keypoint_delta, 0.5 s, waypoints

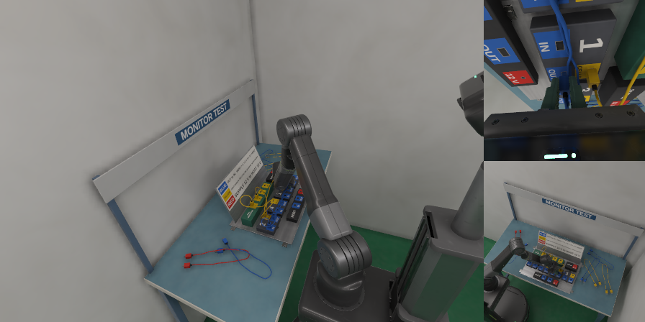R 157 857 1049, 23 86 45, -89 -1 46, 15. Base. Camera 920, -7 52 85, 99 13 0

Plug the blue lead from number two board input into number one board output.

R500508500487501506514501492 B500500500
